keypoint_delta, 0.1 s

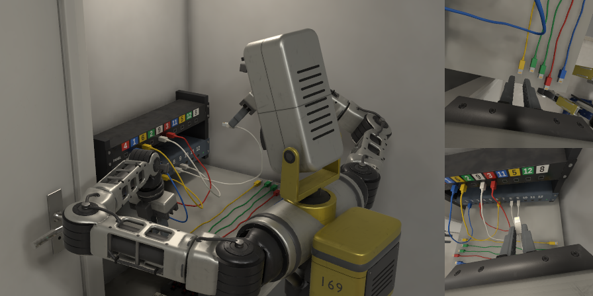R 37 590 1707, -61 77 20, 33 1 94, 13. L -151 763 1375, 12 97 22, 85 1 -52, 18. Base. Camera 832, 0 37 93, 100 0 0

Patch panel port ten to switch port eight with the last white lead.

R485503543514500539512500512 L500500501501499499501500499 B500500500
